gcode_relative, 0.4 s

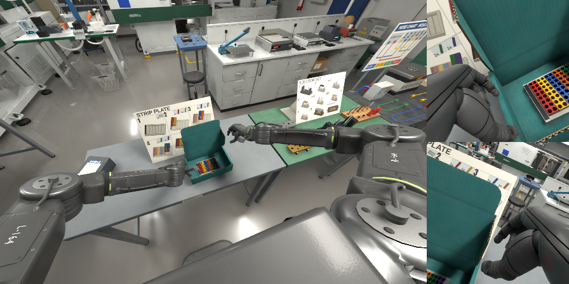R 536 -254 208, 23 36 -91, 97 -6 22, 18, tips 12 18 105, 13 61 105, 5 37 62, -8 34 56, -18 33 50. L 503 -22 82, 2 -29 -96, -100 -9 0, 33, tips 13 -9 104, 12 -71 105, 5 -36 62, -8 -33 56, -18 -33 50. Base. Head -19 50. Camera 127 -27 728, 60 -21 -77, -33 -95 0

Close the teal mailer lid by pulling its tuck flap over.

T1 G91 G1 X-0.7 Y0.1 Z0.4
T2 G91 G1 X-0.7 Y0.7 Z-11.7 A0.2 B0.0 C0.0 S32.9
